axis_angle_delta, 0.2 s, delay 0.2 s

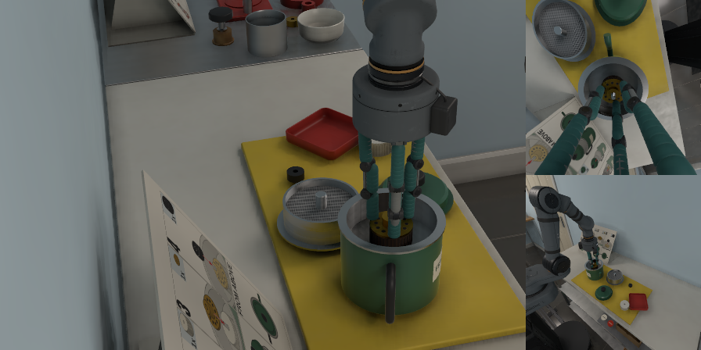R 440 25 132, 0 0 -100, -84 -55 0, 37. Base. Camera 513 933 815, 8 -82 -56, -100 -6 -6

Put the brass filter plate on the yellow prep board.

position: 0.0 0.0 0.0; rotation: 0.17 0.74 0.65 0.1; gripper: 1.2
base: 0.0 0.0 0.0
